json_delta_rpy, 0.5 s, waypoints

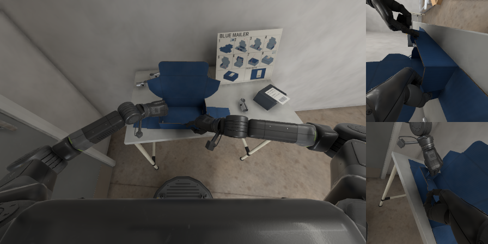R 362 -76 59, 7 7 -100, 70 70 10, 0, tips 32 78 95, 29 109 121, 6 40 64, -10 38 59, -22 37 54. L 511 114 51, 72 3 -69, -4 100 0, 0, tips 15 -40 124, 17 -52 125, 7 -45 62, -10 -43 56, -22 -41 51. Base. Head 0 55. Camera 82 0 589, 54 0 -84, 0 -100 0

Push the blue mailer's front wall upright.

{"right": {"position": {"x": 5.4, "y": 0.8, "z": 0.0}, "rotation": {"roll": 0.0, "pitch": -0.1, "yaw": -0.1}, "thumb": {"thumb_x": -0.2, "thumb_y": -0.3, "thumb_z": -0.7}, "index": {"index_x": -1.1, "index_y": 1.1, "index_z": -0.1}, "middle": {"middle_x": 0.2, "middle_y": -0.3, "middle_z": 0.1}, "ring": {"ring_x": -0.1, "ring_y": 0.1, "ring_z": -0.2}, "little": {"little_x": 0.3, "little_y": -0.2, "little_z": 0.7}}, "left": {"position": {"x": 0.8, "y": 2.0, "z": -5.3}, "rotation": {"roll": 0.3, "pitch": 0.4, "yaw": 0.2}, "thumb": {"thumb_x": 4.1, "thumb_y": -19.9, "thumb_z": -8.1}, "index": {"index_x": 3.8, "index_y": 20.8, "index_z": -9.9}, "middle": {"middle_x": 0.0, "middle_y": 0.0, "middle_z": 0.7}, "ring": {"ring_x": -0.1, "ring_y": -0.3, "ring_z": -0.2}, "little": {"little_x": 0.7, "little_y": 0.8, "little_z": 0.8}}, "base": {"forward": -0.1, "left": -0.3, "turn_left": 0.0}}
